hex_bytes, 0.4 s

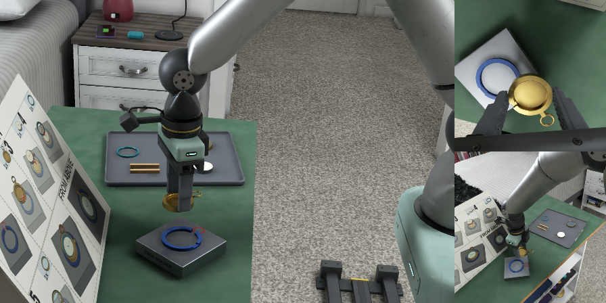R -44 621 1072, 0 100 0, -36 0 93, 53. Base. Camera 708, 3 45 90, 100 -6 0

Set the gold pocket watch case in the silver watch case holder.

8515E38957F580578391D800800800
